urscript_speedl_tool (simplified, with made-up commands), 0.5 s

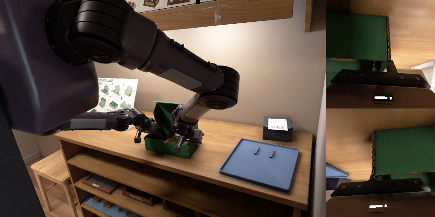R 90 541 930, 32 78 53, -86 1 51, 9. L -96 534 1045, 32 76 56, -86 -2 52, 30. Base. Camera 1368, -4 35 94, 99 12 0

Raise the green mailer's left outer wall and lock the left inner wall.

right: speedl(in_tool([-0.008, 0.000, -0.009, 0.00, 0.01, 0.00]), a=5)
right: rq_move(184)
left: speedl(in_tool([-0.002, 0.001, 0.004, 0.01, 0.01, -0.01]), a=5)
left: rq_move(93)
set_base([0.000, 0.000, 0.000])
